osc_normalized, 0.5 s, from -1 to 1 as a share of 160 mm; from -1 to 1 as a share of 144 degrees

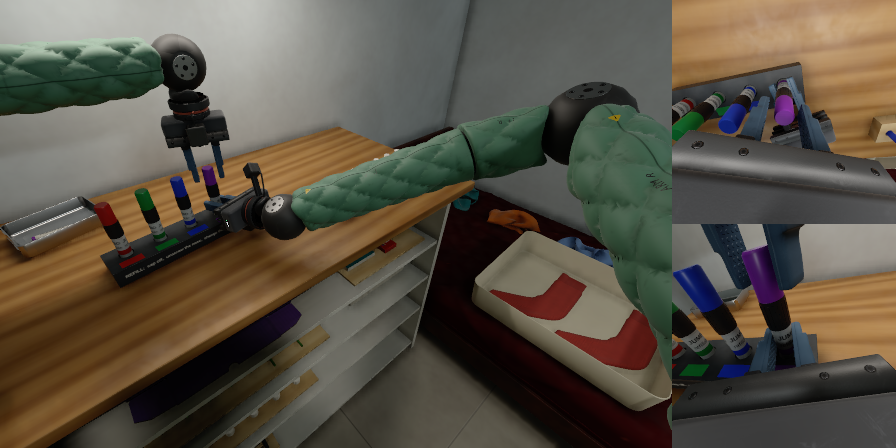R 748 265 57, 53 83 -17, 84 -53 0, 21. L 745 261 131, 0 0 -100, 37 -93 0, 39. Base. Camera 150 2 438, 80 -1 -60, -1 -100 0

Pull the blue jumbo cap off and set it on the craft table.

[-0.018, -0.019, 0.005, 0.000, 0.000, 0.000, 0.26, 0.002, 0.001, 0.028, 0.000, 0.000, 0.000, 0.27, 0.000, 0.000, 0.000]
